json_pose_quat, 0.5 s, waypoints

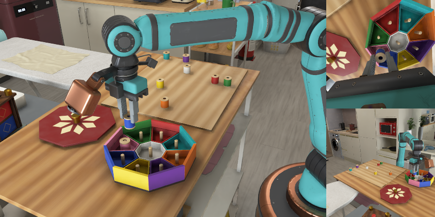R 660 472 119, 0 -1 -100, -96 27 0, 29. Base. Camera 288 1107 579, 34 -79 -52, -93 -38 -2
{"arm": {"position": [0.660, 0.472, 0.119], "rotation": [0.002, 0.602, -0.798, 0.004], "gripper": 0.029}, "base": [0.000, 0.000, 0.000]}

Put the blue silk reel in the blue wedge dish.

{"arm": {"position": [0.649, 0.547, 0.106], "rotation": [0.000, 0.602, -0.798, 0.000], "gripper": 0.000}}
